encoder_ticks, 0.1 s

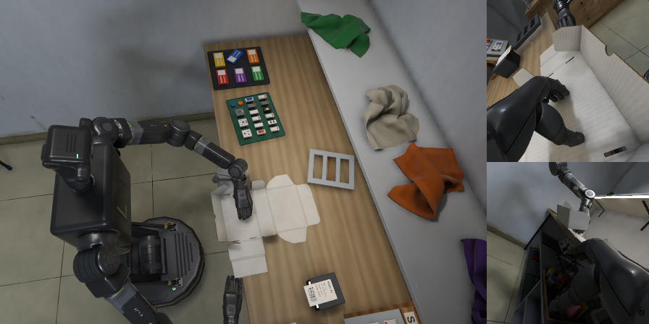R joints 25 40 -45 36 142 -82 -128, 382 -306 742, 14 59 -79, 17 78 61, 96, tips 15 -9 124, 21 103 125, 4 103 125, -13 103 121, -28 102 104. L joints 50 21 -66 68 84 -58 -57, 481 29 817, 0 -1 -100, -5 100 -1, 77, tips 16 0 124, 21 -93 125, 4 -91 125, -13 -93 122, -27 -93 108. Torso joints 376. Base. Camera 363 -472 2234, 11 46 -88, 98 -17 3
2337,2508,1537,2458,3668,1113,588,96,15,-9,124,21,103,125,4,103,125,-13,103,121,-28,102,104,2618,2284,1298,2816,3003,1388,1404,77,16,0,124,21,-93,125,4,-91,125,-13,-93,122,-27,-93,108,376,0,0,2048

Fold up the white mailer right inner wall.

2293,2537,1580,2588,3637,1175,652,94,15,-7,125,21,103,125,4,103,125,-13,102,121,-28,102,103,2607,2283,1300,2804,3011,1394,1384,75,15,-2,125,21,-92,125,4,-93,126,-13,-93,122,-27,-95,107,376,0,0,2048
